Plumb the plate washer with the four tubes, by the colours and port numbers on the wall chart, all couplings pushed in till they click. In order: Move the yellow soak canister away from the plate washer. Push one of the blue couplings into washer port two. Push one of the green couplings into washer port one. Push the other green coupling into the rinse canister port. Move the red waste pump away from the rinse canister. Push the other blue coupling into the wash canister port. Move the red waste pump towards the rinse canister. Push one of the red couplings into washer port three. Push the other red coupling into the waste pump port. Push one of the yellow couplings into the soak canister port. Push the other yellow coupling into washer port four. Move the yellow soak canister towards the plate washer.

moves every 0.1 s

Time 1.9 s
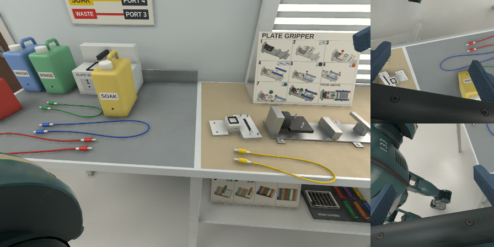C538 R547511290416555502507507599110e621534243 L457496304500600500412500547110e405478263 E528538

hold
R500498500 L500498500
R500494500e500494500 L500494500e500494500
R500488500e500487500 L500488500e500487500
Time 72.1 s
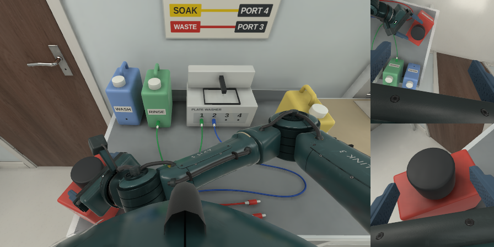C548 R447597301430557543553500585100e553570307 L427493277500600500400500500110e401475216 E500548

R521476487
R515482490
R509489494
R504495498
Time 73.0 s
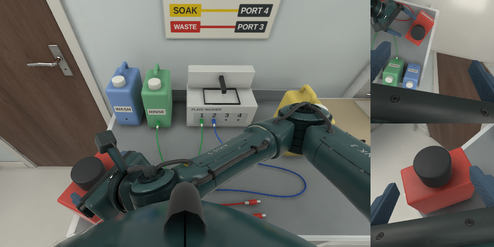C548 R453590297431557544553500585100e557567309 L427493277500600500400500500110e401475216 E500548

R507496507498502503500
R517493513496503504500
R527492520494504506500
R536493525495503506500e554498492
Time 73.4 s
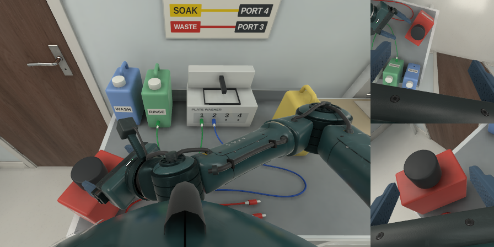C548 R460588302429555543557509582100e568566308 L427493277500600500400500500110e401475216 E500548

R542495527496502505500e562496486
R546500526498502505500
R549506522499502504500
R550510518500503502500
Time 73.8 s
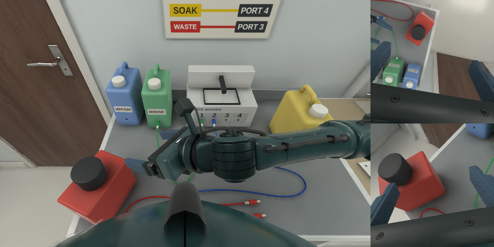C548 R480588313426552544558516580100e595564299 L427493277500600500400500500110e401475216 E500548

R551512516500505501500
R552514514500506500500
R553514512501506499500
R554513512501507499500
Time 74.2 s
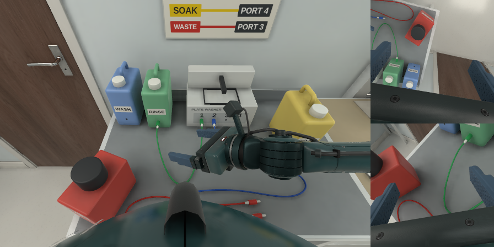C548 R500592319429551549564516575100e616559282 L427493277500600500400500500110e401475216 E500548

R554511512502508498500
R554509511502509498500
R555508511502510498500
R555506512502510497500
